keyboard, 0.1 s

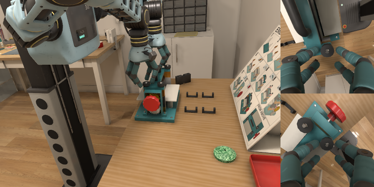R -20 315 707, 0 100 1, -87 0 -50, 32, tips 19 -24 131, 19 24 131, -19 24 131, -19 -24 131. L 39 316 872, 0 100 0, -88 0 48, 33, tips 19 25 131, 19 -24 131, -19 -25 131, -19 24 131. Base. Camera 1257, -5 46 89, 99 10 0

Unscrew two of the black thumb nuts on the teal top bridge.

R> d1 r1 x9 L> x9
